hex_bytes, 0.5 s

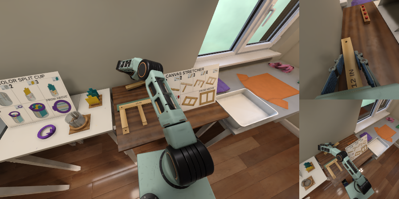R -19 594 728, 65 69 32, 44 0 -90, 39. Base. Camera 643, 0 77 64, 100 0 0

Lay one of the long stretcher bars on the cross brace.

93E91E55DAEF7ED525FFE800800800
